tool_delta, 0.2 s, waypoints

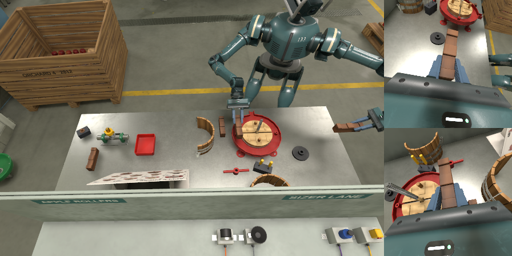R 207 950 658, 1 57 -82, -100 0 -1, 30. L 793 934 599, -82 57 -1, -1 0 100, 30. Base. Camera 1116, -4 84 55, 100 5 0

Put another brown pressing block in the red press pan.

R497480501500500500470 L500500500500500500470
